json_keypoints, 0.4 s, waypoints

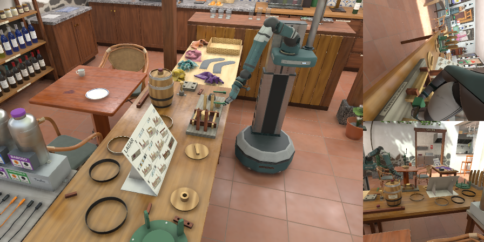R 539 -453 102, -2 -57 -82, 99 -11 5, 7, tips 15 30 124, 16 59 126, 6 44 67. Base. Camera 2135 -518 1049, -81 -12 -57, -15 99 0
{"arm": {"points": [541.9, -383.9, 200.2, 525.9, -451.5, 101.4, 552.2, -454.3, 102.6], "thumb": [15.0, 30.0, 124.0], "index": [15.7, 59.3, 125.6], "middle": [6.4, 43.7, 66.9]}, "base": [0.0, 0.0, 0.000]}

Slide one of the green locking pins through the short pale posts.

{"arm": {"points": [543.4, -394.3, 200.5, 528.8, -462.4, 102.3, 548.6, -464.8, 103.0], "thumb": [15.2, 34.7, 122.9], "index": [16.2, 54.9, 124.3], "middle": [6.3, 43.7, 67.0]}}
